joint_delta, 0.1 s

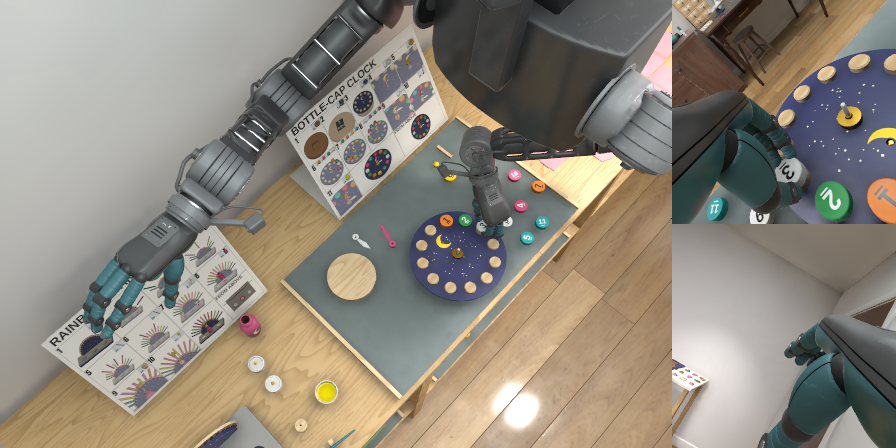R joints 57 12 -30 92 5 -57 32, 747 -83 649, 72 16 -67, 67 6 74, 96, tips 15 -12 123, 21 106 124, 4 106 125, -13 107 122. L joints -44 2 -50 105 -63 -95 124, 77 61 73, 0 0 -100, -34 -94 0, 23, tips 15 -27 124, 24 -65 125, 6 -65 125, -10 -43 56. Torso joints 561. Base. Camera 677 313 1439, -24 -34 -91, -71 70 -8

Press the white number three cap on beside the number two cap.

Rt500500500i500500500r500500500 L503499503491503505505485t503470489i497514495m500514494r500500500
